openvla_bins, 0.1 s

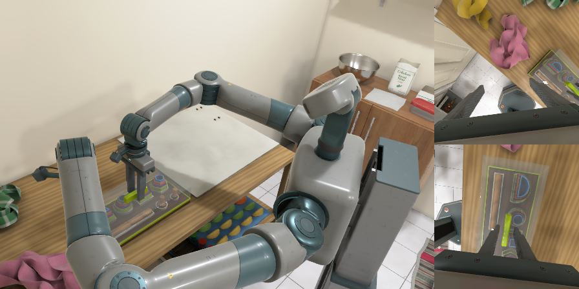R -269 158 1326, -11 81 58, -74 -46 50, 40. L -326 230 997, -10 81 58, -13 -59 80, 128. Base. Camera 1023, 11 -81 -58

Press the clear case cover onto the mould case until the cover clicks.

129 119 121 128 128 128 79 128 128 128 128 128 128 255 128 128 128
